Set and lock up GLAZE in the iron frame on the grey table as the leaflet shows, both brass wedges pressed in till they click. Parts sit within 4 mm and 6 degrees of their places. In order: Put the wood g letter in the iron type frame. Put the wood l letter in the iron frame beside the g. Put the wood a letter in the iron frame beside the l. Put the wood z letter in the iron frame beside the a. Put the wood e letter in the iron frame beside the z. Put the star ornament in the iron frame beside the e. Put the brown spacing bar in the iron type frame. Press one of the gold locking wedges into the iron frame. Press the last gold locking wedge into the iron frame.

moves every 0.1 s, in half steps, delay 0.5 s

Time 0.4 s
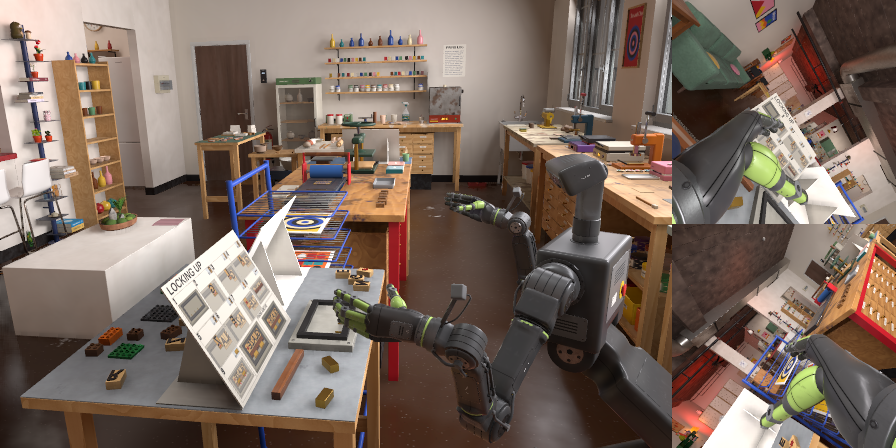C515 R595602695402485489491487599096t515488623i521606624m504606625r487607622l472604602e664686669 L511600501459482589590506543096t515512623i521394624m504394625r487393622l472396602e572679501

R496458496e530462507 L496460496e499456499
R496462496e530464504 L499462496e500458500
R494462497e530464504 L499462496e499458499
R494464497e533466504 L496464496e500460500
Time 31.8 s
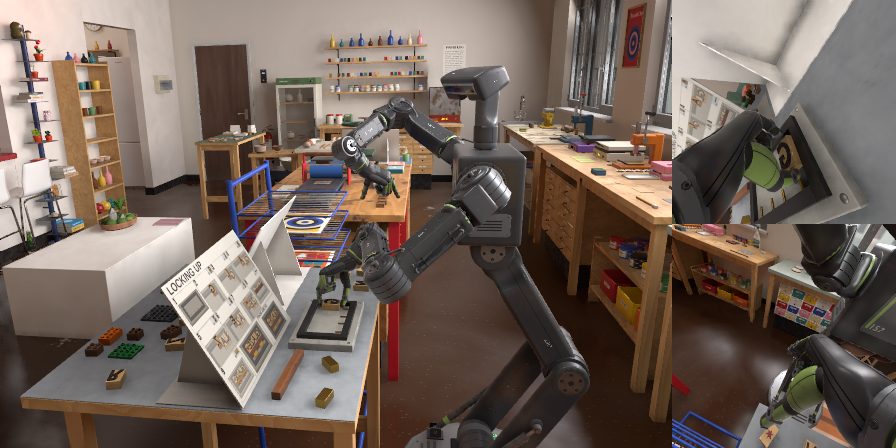C515 R533594691507593537599496490072t515488623i515606624m506543574r490540566l479539560e553528722 L491651605488592463598506484030t515485625i515425625m506455563r490457556l478458551e526611543

Lt501506500i501496500
Li500495500m500501505r500500503l500502504
Lt500505500m500502507r500501504l500501503
Lm500502507r500502507l501502506
Lm500500506l500500503
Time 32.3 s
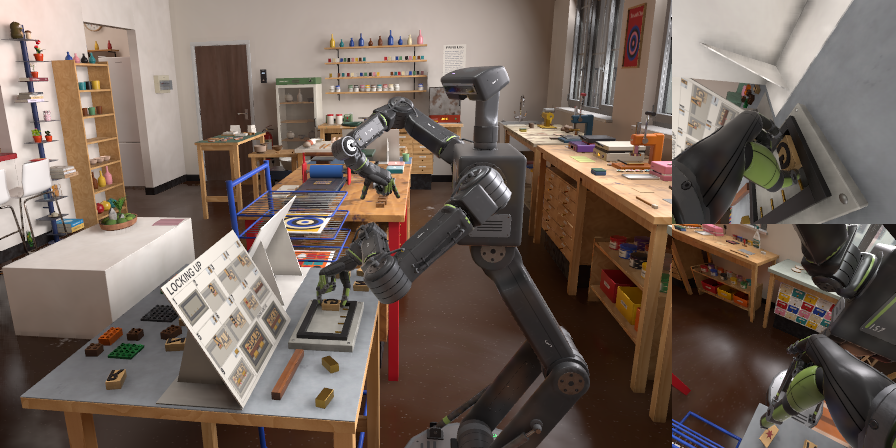C515 R533594691507593537599496490072t515488623i515606624m506543574r490540566l479539560e553528722 L491651606488592463598506483031t515485625i515424626m506455563r490457556l478458551e526611543

L501494499502500510500m500500505r500499503l500500503
L501490499503500520500i500498500r500500502l500500502
L497490500503500520500r500500502e499496496
L487492502502500516500t500498500
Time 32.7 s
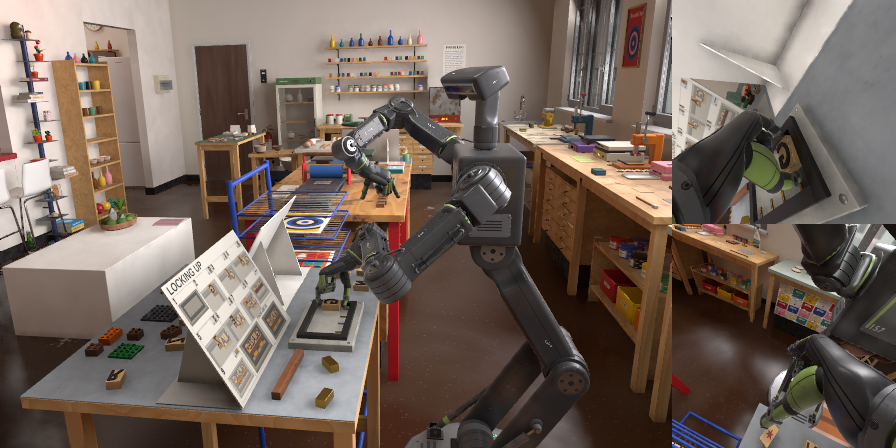C515 R533594691507593537599496490072t515488623i515606624m506543574r490540566l479539560e553528722 L491652606488592463598506483036t515489625i515419626m506456567r490458559l478459553e526611543

L483494503502500510500t500497500r500501501l500500501
L486496503502500507500
L490496502i500501500l501501501
L496498501
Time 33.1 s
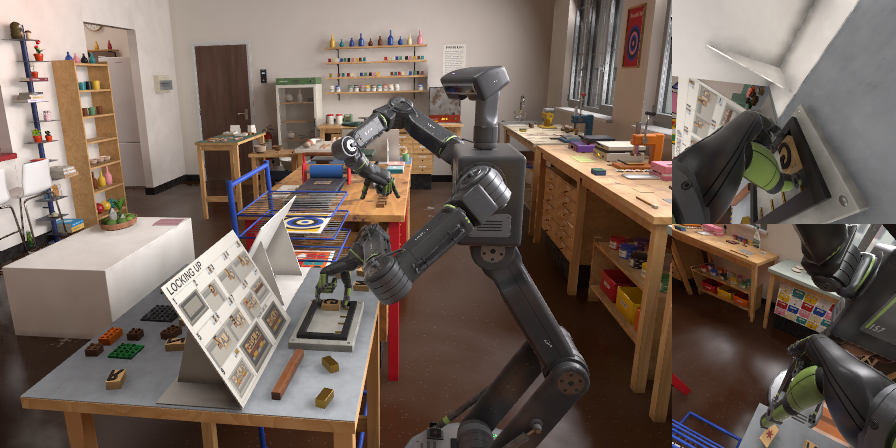C515 R533594691507593537599496490072t515488623i515606624m506543574r490540566l479539560e553528722 L491651606482592464598512484039t515491624i515418626m506457574r490459564l478460557e527612542

hold
hold
L507498498
L511498497
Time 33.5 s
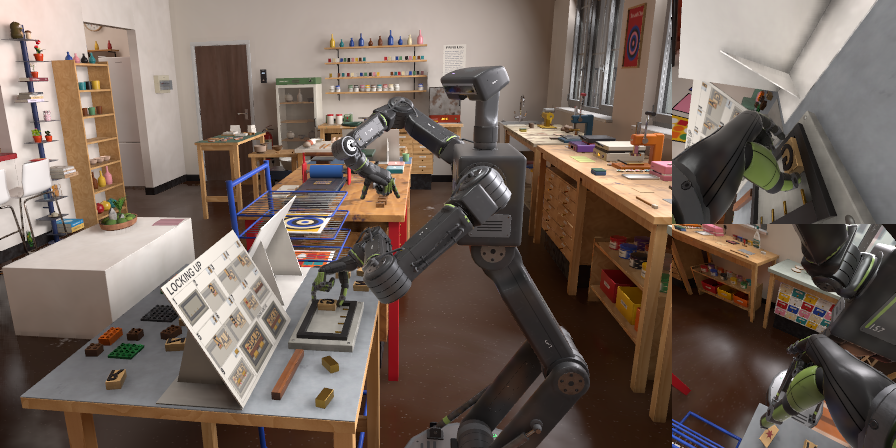C515 R533594691507593537599496490072t515488623i515606624m506543574r490540566l479539560e553528722 L487650606475590465596521484038t515490624i515417626m506457574r490460566l478460559e526611542

hold
hold
hold
R495494514499514501500t500511501i500489501 L503480500
